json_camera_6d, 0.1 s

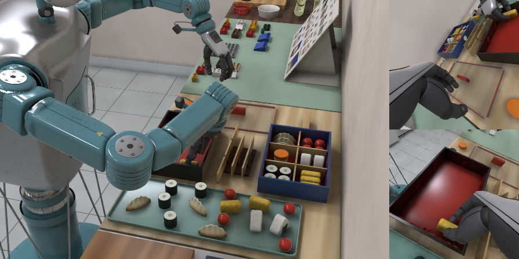R -11 80 1228, -43 87 23, 26 -13 96, 7, tips 15 31 125, 16 62 126, 6 44 69. L 70 -178 1489, 0 83 55, -72 -38 58, 40, tips 15 -20 124, 21 -74 125, 4 -74 125. Base. Camera 1590, -1 -83 -55
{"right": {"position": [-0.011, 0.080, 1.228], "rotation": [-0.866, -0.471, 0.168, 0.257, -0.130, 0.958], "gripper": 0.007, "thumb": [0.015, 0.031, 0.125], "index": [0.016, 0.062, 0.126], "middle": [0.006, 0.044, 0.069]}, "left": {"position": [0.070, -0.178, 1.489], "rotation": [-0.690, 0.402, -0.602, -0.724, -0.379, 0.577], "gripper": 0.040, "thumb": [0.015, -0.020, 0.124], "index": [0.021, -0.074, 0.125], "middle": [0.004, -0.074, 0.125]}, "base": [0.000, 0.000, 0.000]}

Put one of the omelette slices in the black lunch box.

{"right": {"position": [-0.011, 0.081, 1.228], "rotation": [-0.866, -0.471, 0.169, 0.258, -0.130, 0.957], "gripper": 0.009, "thumb": [0.015, 0.030, 0.125], "index": [0.016, 0.064, 0.126], "middle": [0.006, 0.044, 0.069]}, "left": {"position": [0.070, -0.178, 1.489], "rotation": [-0.690, 0.402, -0.602, -0.724, -0.379, 0.577], "gripper": 0.040, "thumb": [0.015, -0.019, 0.124], "index": [0.021, -0.074, 0.125], "middle": [0.004, -0.074, 0.125]}, "base": [0.000, 0.000, 0.000]}
